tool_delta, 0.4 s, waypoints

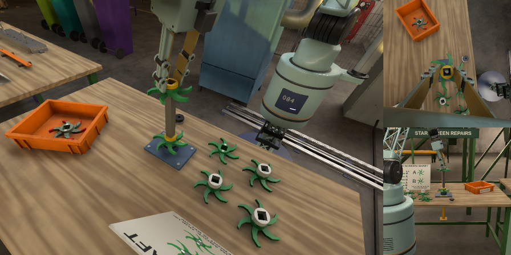R -40 238 450, -20 96 21, 71 0 70, 46. Base. Camera 1320, 5 68 74, 100 -8 0

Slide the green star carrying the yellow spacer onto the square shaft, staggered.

R463500622500500500480 B500500500
